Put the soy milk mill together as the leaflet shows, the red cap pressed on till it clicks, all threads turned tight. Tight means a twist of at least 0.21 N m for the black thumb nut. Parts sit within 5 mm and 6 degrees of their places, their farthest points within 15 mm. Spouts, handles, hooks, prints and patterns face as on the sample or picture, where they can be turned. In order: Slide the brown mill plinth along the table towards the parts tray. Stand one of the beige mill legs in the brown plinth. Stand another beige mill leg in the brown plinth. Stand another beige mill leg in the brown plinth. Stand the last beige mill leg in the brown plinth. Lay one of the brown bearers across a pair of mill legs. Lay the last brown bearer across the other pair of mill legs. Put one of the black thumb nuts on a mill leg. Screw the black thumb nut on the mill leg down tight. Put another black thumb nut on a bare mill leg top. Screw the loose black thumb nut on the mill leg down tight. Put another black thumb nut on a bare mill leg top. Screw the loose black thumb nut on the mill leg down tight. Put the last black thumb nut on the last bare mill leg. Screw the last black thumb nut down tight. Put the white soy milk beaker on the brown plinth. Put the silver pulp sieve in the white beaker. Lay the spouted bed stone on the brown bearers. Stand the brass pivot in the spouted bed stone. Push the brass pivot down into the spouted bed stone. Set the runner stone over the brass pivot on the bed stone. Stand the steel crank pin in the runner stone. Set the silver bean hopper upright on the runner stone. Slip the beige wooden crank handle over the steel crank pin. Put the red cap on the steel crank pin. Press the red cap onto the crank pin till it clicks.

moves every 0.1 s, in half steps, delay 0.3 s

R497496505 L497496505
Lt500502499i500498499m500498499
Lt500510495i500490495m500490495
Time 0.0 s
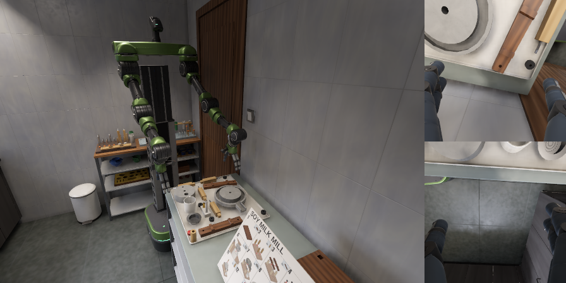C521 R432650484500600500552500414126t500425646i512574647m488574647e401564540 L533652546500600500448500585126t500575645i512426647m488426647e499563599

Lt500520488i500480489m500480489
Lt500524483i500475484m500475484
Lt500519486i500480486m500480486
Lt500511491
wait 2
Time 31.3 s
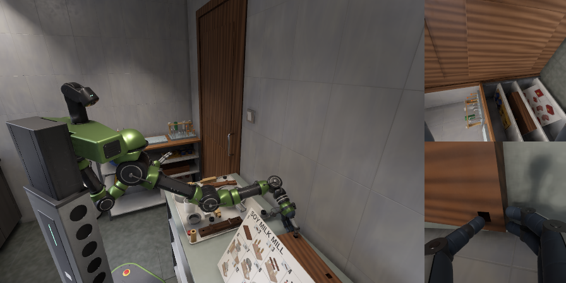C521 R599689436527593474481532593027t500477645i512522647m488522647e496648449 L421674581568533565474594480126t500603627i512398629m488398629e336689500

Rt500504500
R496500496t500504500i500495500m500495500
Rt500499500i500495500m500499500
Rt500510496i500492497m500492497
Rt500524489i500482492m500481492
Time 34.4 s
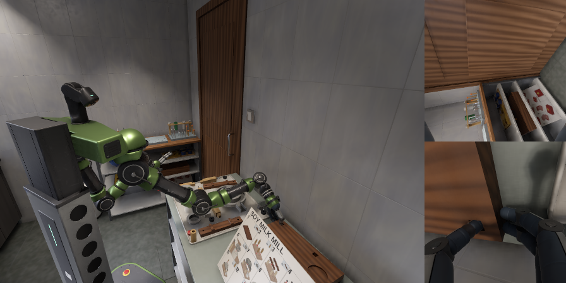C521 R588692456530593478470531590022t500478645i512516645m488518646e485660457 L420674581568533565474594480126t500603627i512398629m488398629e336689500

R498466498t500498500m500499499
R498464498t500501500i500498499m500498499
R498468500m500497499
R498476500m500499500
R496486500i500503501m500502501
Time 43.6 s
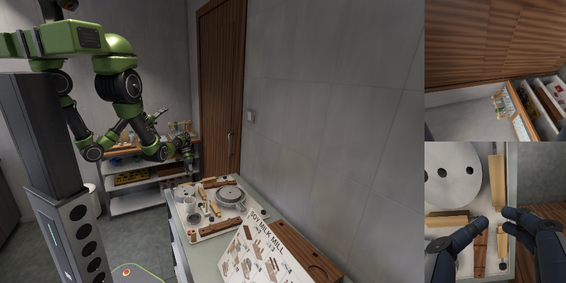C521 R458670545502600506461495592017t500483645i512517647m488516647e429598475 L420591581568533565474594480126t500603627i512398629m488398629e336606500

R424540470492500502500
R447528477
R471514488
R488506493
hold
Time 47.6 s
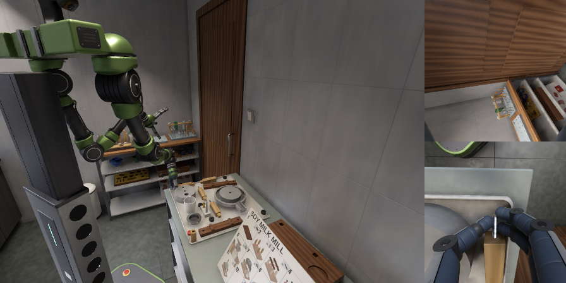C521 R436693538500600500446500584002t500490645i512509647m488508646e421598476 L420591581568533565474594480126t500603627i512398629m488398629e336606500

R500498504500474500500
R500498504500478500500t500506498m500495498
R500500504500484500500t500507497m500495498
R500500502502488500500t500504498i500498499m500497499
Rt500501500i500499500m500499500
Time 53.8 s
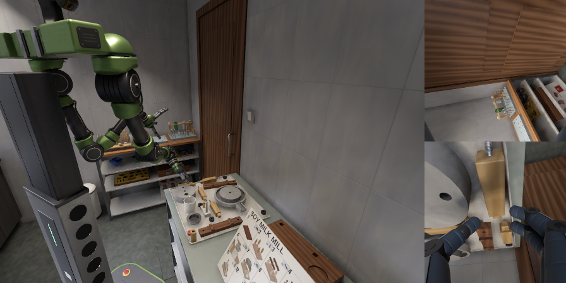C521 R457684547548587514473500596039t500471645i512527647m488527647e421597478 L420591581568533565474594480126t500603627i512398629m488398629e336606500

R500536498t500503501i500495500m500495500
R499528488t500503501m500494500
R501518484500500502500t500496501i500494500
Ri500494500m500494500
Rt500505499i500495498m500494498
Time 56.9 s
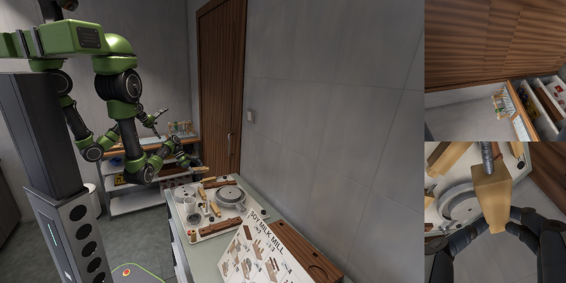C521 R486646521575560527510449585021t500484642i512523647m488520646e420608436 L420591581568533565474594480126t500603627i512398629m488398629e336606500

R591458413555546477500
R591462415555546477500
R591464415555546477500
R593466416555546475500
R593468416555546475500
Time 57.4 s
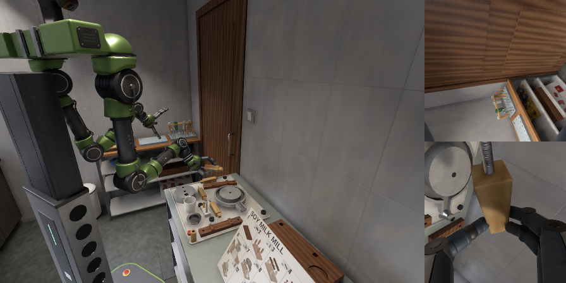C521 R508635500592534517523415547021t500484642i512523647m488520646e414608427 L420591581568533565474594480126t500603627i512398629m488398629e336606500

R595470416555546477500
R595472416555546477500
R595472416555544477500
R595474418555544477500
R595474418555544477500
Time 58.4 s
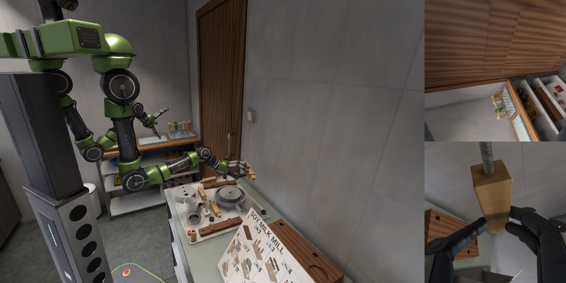C521 R550622463593507465492408461021t500483642i512522647m488520646e421608435 L420591581568533565474594480126t500603627i512398629m488398629e336606500

R597478418555544477500
R599478418555546477500
R599478416555546477500
R597480416555544477500
R597480414555544477500
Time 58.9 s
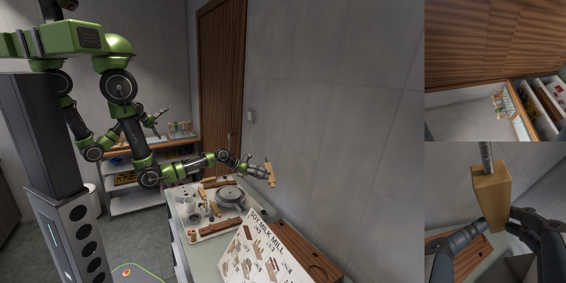C521 R569619447580511441463431438021t500483642i512522647m488520646e439606440 L421591581568533565474594480126t500603627i512398629m488398629e336606500

R595482414557544477500
R597482414557544477500
R595486414555544477500
R593486416553544479500
R582490425549538481500
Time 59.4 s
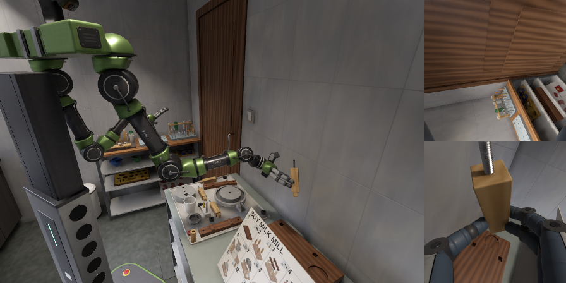C521 R590616428560527424432467435021t500483642i512522647m488520646e462597442 L421591581568533565474594480126t500603627i512398629m488398629e336606500

R568494436541532484500
R546500455529522486500
R528502470520514491500t500526487i500467483
hold
hold
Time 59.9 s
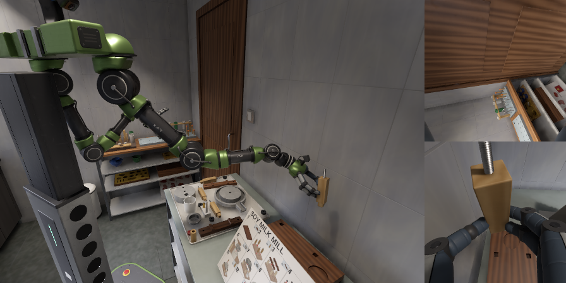C521 R609615411542547423412499452021t500483642i512522647m488520646e484582439 L421591581568533565474594480126t500603627i512398629m488398629e336606500

hold
R496496500500500500500
hold
hold
R496502498 L496504498
R496510498e504510502 L496512498e502514502
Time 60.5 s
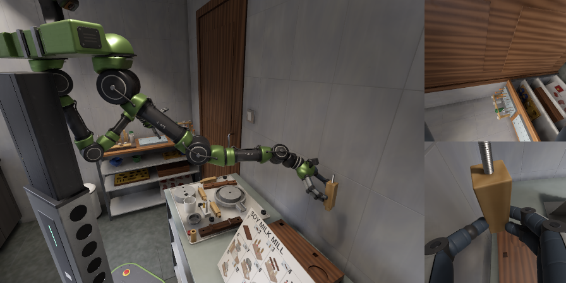C521 R611616409540551424410505456021t500483642i512522647m488520646e487579438 L421591581568533565474594480126t500603627i512398629m488398629e336606500

R496522498e504522502 L496526498e502526502
R496534498e504538502 L496536500e504540504
R498544500e504544502 L498546500e502546502
R498556500e504546502 L498556500e500552498
R496560500e504548502 L498562498e498554496
R496558498e504548502 L496560498e498554496
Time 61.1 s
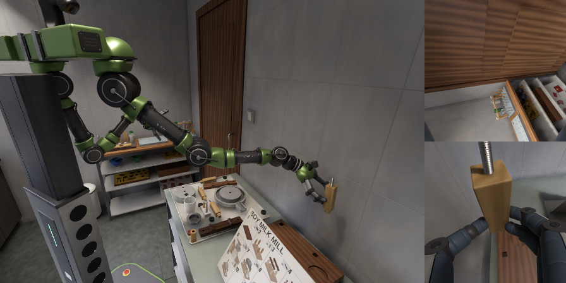C521 R611620409540551424410505456021t500483642i512522647m488520646e487584438 L420596581568533565474594480126t500603627i512398629m488398629e335612500

R496552498e502550502 L496554498e500552500
R496550498e504550502 L496552498e502552502
R496548500e502550502 L496552500e502552502
R496546500e502550502 L496550500e502552502
R496548500e502550502 L496550500e502552502
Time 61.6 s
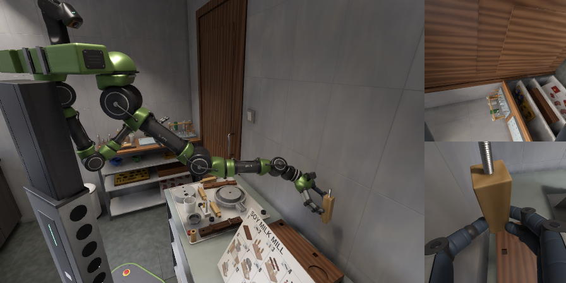C521 R612635409540551424410505456021t500483642i512522647m488520646e487596438 L421610581568533565474594480126t500603627i512398629m488398629e335624499

R496548498e502550500 L498548498e504552502
R496550498e502550500 L498550498e502552502
R496546498e502550500 L498548498e502552502
R496548498e504548502 L496552498e502552502
R496546500e502548502 L496550500e502552502
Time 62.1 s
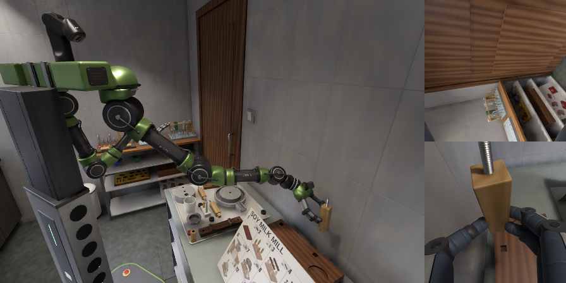C521 R611645409540551424410505456021t500483642i512522647m488520646e487607438 L421620581568533565474594480126t500603627i512398629m488398629e335635499

R496548500t500526488i500467482e504548502 L496550500e502552502
R496546500e504548502 L496550500e502552502
R496548498e504548500 L498550498e502552502
R496546498e502548500 L498548498e502550502
R496546498e504546500 L498548498e502550502
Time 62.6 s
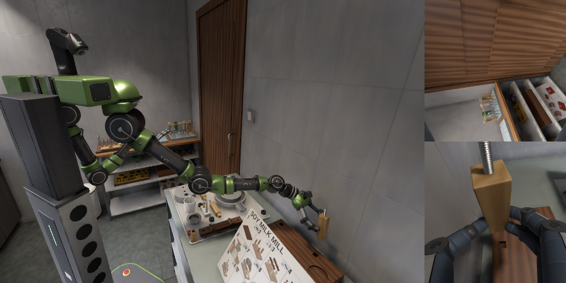C521 R611656409540551424410505456021t500483642i512522647m488520646e487618438 L420631581568533565474594480126t500603627i512398629m488398629e335646499

R498546500e504546502 L496548500e502550502
R498546500e504548502 L496548500e502552502
R498546500e502550502 L496550500e502552502
R496544498e502552500 L498546498e504552504
R496538498e500552500 L498540498e506550506
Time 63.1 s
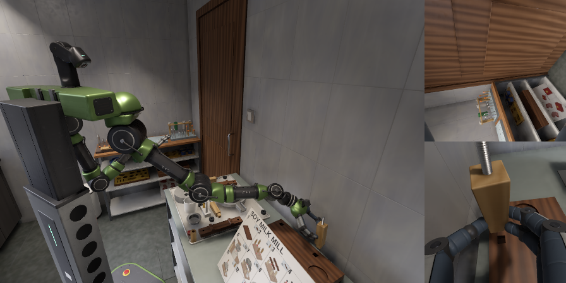C521 R612668409540551424410505456021t500483643i512522647m488520646e487629438 L420643581568533565474594480126t500603627i512398629m488398629e335657499

R496526498e500540500 L498528498e506538506
Re502522500 Le506522506
hold
hold
hold
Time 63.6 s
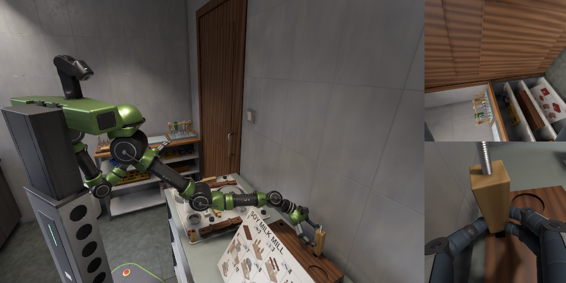C521 R611675409540551424410505456021t500483643i512522647m488520646e487639438 L421651581568533565474594480126t500603627i512398629m488398629e336666500

R498500500502506500500
R498500502502510502500
R498498502504518504500
R496496502506518504500
hold
hold
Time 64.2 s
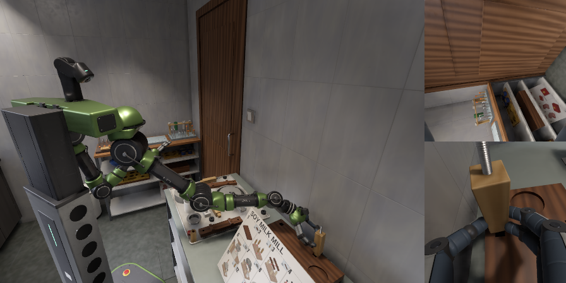C521 R611676409536552423408504460021t500483643i512522647m488520646e489636439 L421651581568533565474594480126t500603627i512398629m488398629e336666500

hold
hold
hold
hold
R494496500
hold
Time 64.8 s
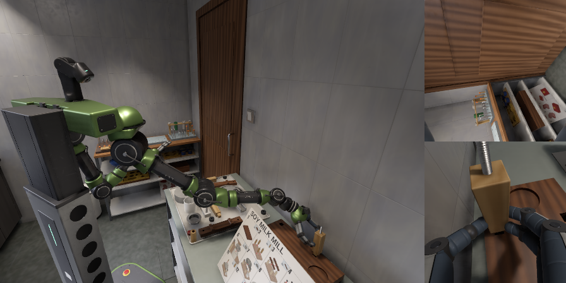C521 R611676409531554422406504466021t500483643i512522647m488520646e492633440 L421651581568533565474594480126t500603627i512398629m488398629e336666500

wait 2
R496496498
L496504500
R496494498e502508500 L496510500e502510502
Re500518502 L496518500e502520502
Re500530502 L498526498e502530502
Re500536502 L498532498e502536502
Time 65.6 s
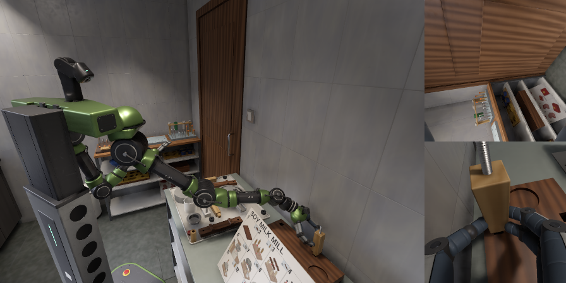C521 R611676409531554422406504466021t500483643i512522647m488520646e491634440 L420651581568533565474594480126t500603627i512398629m488398629e335667499

R496494500500500500500e500542502 L498538498e502542502
Re502546502 L498544500e502546502
Re502546502 L498548500e502548502
Re504544502 L498550500e500550500
R498496500e506544502 L496550498e500550500
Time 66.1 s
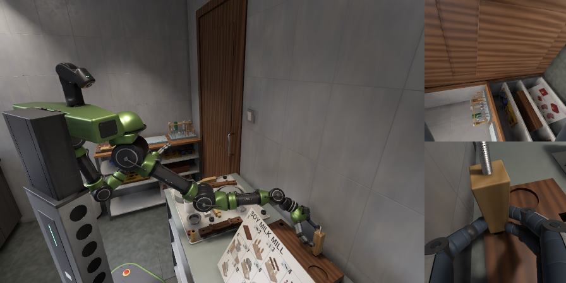C521 R611675409531554422406504466021t500483643i512522647m488520646e490643440 L420658581568533565474594480126t500603627i512398629m488398629e335674499

Re506544502 L496548498e502550502
Re506544502 L498544498e504550504
R498496498e506538502 L498540500e504546504
R496498498e506530502 L498534500e504538504
Re506522502 L496528500e500530500
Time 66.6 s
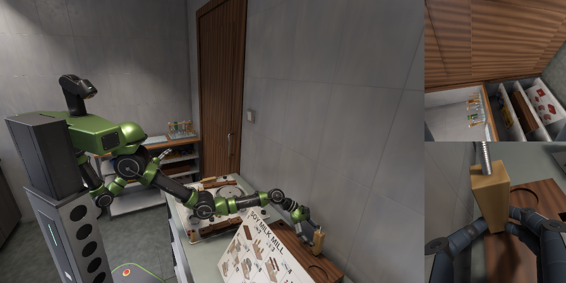C521 R611675410531554422406504466021t500483643i512522647m488520646e491653440 L420669581568533565474594480126t500603627i512398629m488398629e335685499

L496520498e502520502
hold
L498504498
hold
hold
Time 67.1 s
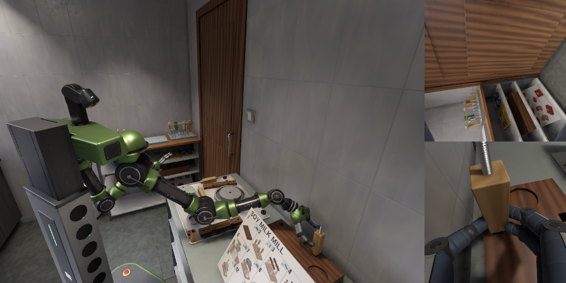C521 R611675409531554422406504466021t500483643i512522647m488520646e491659440 L420676581568533565474594480126t500603627i512398629m488398629e336691500

hold
R500500500500504502500i500467482m500475489
R502500502500508504500
R504504504502508504500
R502510504502506502500
R500518502
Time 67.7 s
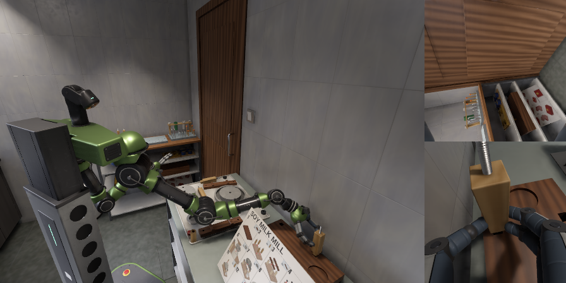C521 R611676409529555421406503467021t500483643i512522647m488520646e493657440 L420676580568533565474594480126t500603627i512398629m488398629e336691500

R498522500500502500500
R496528498
R498538498
R498546496
R500550494t500529484i500472488m500474488
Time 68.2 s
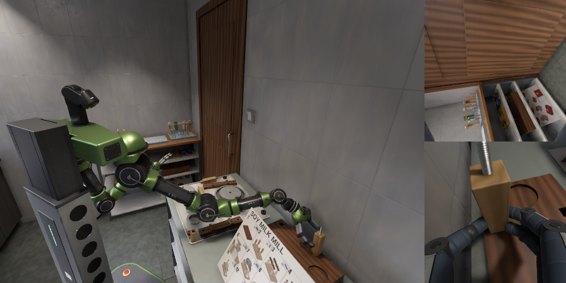C521 R611678410526555421405502470021t500483643i512522646m488520646e494655441 L420676581568533565474594480126t500603627i512398629m488398629e336691500

R500556492
R501554490
R499548490
hold
hold
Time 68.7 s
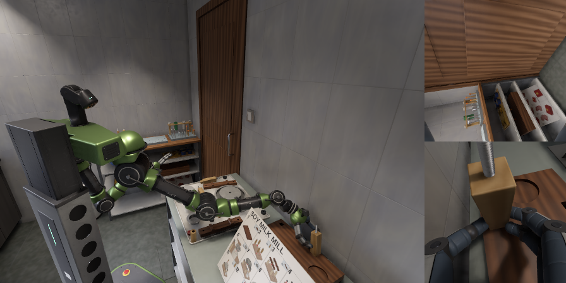C521 R611682411526554420405503470021t500484642i512523646m488520646e495654441 L420676581568533565474594480126t500603627i512398629m488398629e335691500

hold
R499522488
R499514488
R499506488
R499500488t500521490i500477492m500479492 L502498498
Rt500507497i500492498m500493498
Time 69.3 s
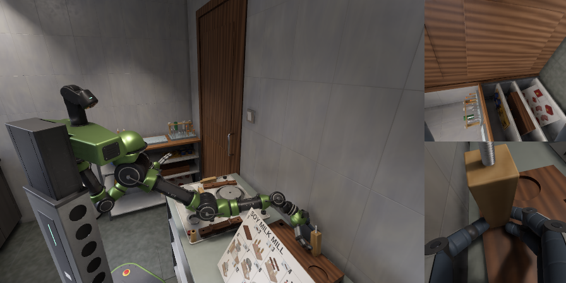C521 R611683411526555420404502470020t500484641i512523646m488520646e495654441 L420676581568533565474594480126t500603627i512398629m488398629e336691500

R497500490t500499500i500501500m500501500
Rt500498500i500502500m500502500
Rt500497500i500503500m500504500
Rt500497500i500503500m500505500
Rt500492502i500504500m500509501
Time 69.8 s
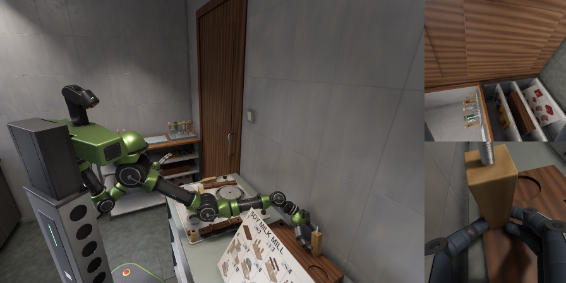C521 R612683411526555421404502471024t500482642i512525647m488521646e494655441 L420676581568533565474594480126t500603627i512398629m488398629e336691500

Rt500489503i500502500m500508501
Rt500490503
Rt500495502m500501500
Rt500499501
hold
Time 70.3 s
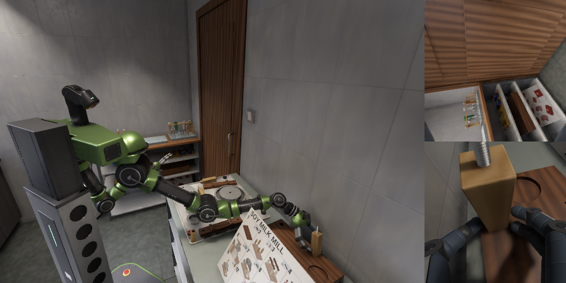C521 R611683410526555421404502471041t500471644i512529647m488530647e494655441 L421676580568533565474594480126t500603627i512398629m488398629e336691500

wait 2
R498482498
R498466498
R498446498
R496436498
R498428500
